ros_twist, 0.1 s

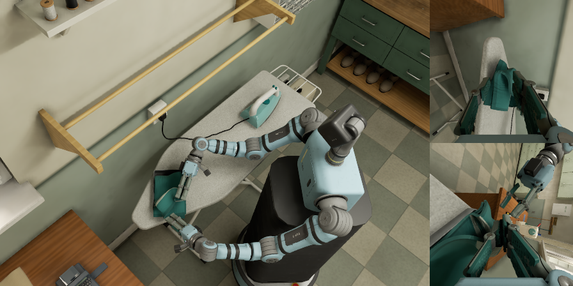R 564 -27 992, 34 80 -50, 19 46 87, 4. L 596 85 959, 58 -67 -46, 27 -38 88, 44. Camera 568 733 2571, -8 -54 -84, -100 4 7

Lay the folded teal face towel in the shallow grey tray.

right_twist: {linear: {x: 0.000, y: 0.000, z: 0.000}, angular: {x: 0.00, y: 0.00, z: 0.00}}
right_gripper: {position: 0.006}
left_twist: {linear: {x: 0.019, y: -0.071, z: 0.019}, angular: {x: -0.04, y: 0.07, z: -0.18}}
left_gripper: {position: 0.044}
